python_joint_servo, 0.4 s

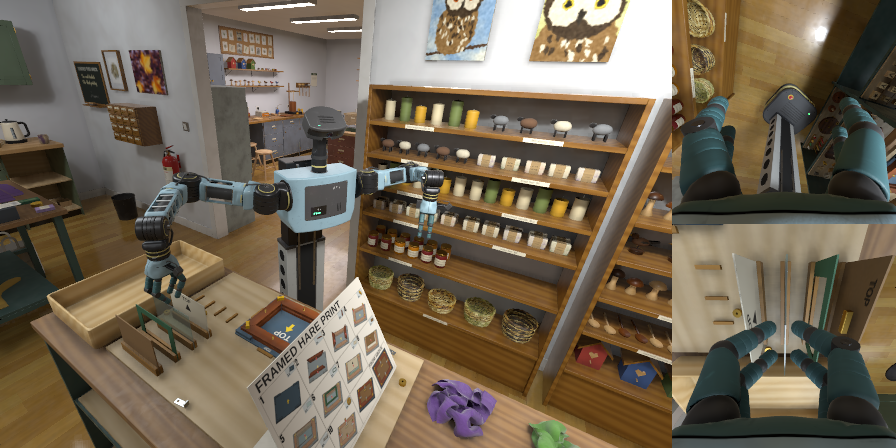R joints 73 125 -78 103 -81 87 -137, 218 -611 180, 0 0 -100, 45 -89 0, 15, tips 19 -15 131, 19 15 131, -19 15 131, -19 -15 131. L joints 97 99 -82 132 -81 101 -14, 318 368 216, 0 0 -100, 67 -74 0, 112, tips 19 66 131, 19 -66 131, -19 -66 131, -19 66 131. Torso joints 723. Base. Camera 1117 -620 787, -75 50 -42, 54 84 4
right.servo_j([1.281, 2.175, -1.354, 1.800, -1.416, 1.515, -2.399])
right.gripper.move(0.015)
right.move_thumb(0.019, -0.015, 0.131)
right.move_index(0.019, 0.015, 0.131)
right.move_middle(-0.019, 0.015, 0.131)
right.move_ring(-0.019, -0.015, 0.131)
left.servo_j([1.685, 1.728, -1.436, 2.304, -1.414, 1.765, -0.246])
left.gripper.move(0.112)
left.move_thumb(0.019, 0.066, 0.131)
left.move_index(0.019, -0.066, 0.131)
left.move_middle(-0.019, -0.066, 0.131)
left.move_ring(-0.019, 0.066, 0.131)
torso.move(0.723)
base.move(0.000, 0.000, 0.000)

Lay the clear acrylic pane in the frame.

right.servo_j([1.297, 2.175, -1.365, 1.791, -1.430, 1.521, -2.398])
right.move_thumb(0.018, -0.016, 0.132)
right.move_ring(-0.019, -0.016, 0.131)
